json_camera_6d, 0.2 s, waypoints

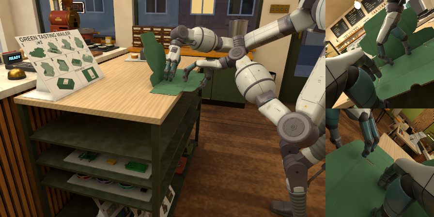R 50 -185 1363, -14 90 41, -31 35 -88, 62, tips 20 17 153, 30 99 154, 5 99 155. L 161 -138 1252, -47 77 43, 87 50 5, 64, tips 21 -15 154, 30 -99 154, 6 -100 155. Base. Camera 1240, 1 -92 -39
{"right": {"position": [0.050, -0.185, 1.363], "rotation": [0.942, 0.247, -0.227, -0.306, 0.352, -0.885], "gripper": 0.062, "thumb": [0.020, 0.017, 0.153], "index": [0.030, 0.099, 0.154], "middle": [0.005, 0.099, 0.155]}, "left": {"position": [0.161, -0.138, 1.252], "rotation": [0.174, -0.393, 0.903, 0.866, 0.498, 0.050], "gripper": 0.064, "thumb": [0.021, -0.015, 0.154], "index": [0.030, -0.099, 0.154], "middle": [0.006, -0.100, 0.155]}, "base": [0.000, 0.000, 0.000]}

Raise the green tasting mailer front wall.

{"right": {"position": [0.049, -0.174, 1.369], "rotation": [0.942, 0.244, -0.232, -0.306, 0.333, -0.892], "gripper": 0.063, "thumb": [0.023, 0.016, 0.154], "index": [0.030, 0.099, 0.154], "middle": [0.005, 0.099, 0.155]}, "left": {"position": [0.148, -0.172, 1.243], "rotation": [0.176, -0.394, 0.902, 0.863, 0.503, 0.051], "gripper": 0.052, "thumb": [0.021, -0.016, 0.154], "index": [0.030, -0.099, 0.154], "middle": [0.006, -0.100, 0.155]}, "base": [0.000, 0.000, 0.000]}
